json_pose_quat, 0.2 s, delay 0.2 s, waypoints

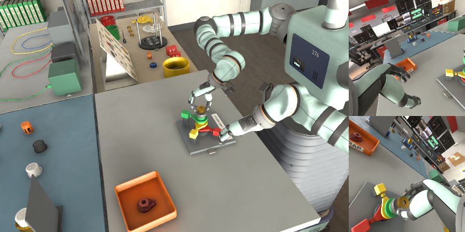R 475 -40 129, -1 0 -100, 91 -41 -1, 27, tips 12 20 105, 21 60 105, 5 59 105. L 463 186 190, 3 -39 -92, -100 -9 0, 48, tips 13 -8 105, 20 -70 106, 5 -70 106. Base. Camera 736 683 754, -16 -74 -65, -96 27 -7
{"right": {"position": [0.475, -0.040, 0.129], "rotation": [0.002, -0.839, -0.544, 0.005], "gripper": 0.027, "thumb": [0.012, 0.020, 0.105], "index": [0.021, 0.060, 0.105], "middle": [0.005, 0.059, 0.105]}, "left": {"position": [0.463, 0.186, 0.190], "rotation": [0.136, 0.723, -0.661, 0.148], "gripper": 0.048, "thumb": [0.013, -0.008, 0.105], "index": [0.020, -0.070, 0.106], "middle": [0.005, -0.070, 0.106]}, "base": [0.000, 0.000, 0.000]}

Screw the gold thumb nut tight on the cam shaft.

{"right": {"position": [0.475, -0.042, 0.128], "rotation": [0.004, -0.566, -0.825, 0.007], "gripper": 0.033, "thumb": [0.013, 0.017, 0.105], "index": [0.021, 0.063, 0.105], "middle": [0.005, 0.061, 0.105]}, "left": {"position": [0.463, 0.184, 0.190], "rotation": [0.135, 0.726, -0.658, 0.146], "gripper": 0.049, "thumb": [0.013, -0.009, 0.105], "middle": [0.005, -0.069, 0.106]}, "base": [0.000, 0.000, 0.001]}
